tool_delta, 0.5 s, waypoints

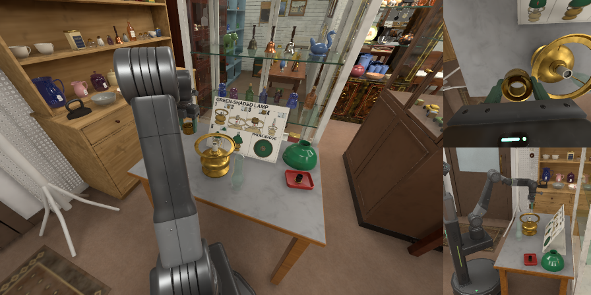R -157 430 684, 0 100 0, 95 0 -32, 56. Camera 644, 0 62 78, 100 0 0

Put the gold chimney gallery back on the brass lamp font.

R492610484500500495490
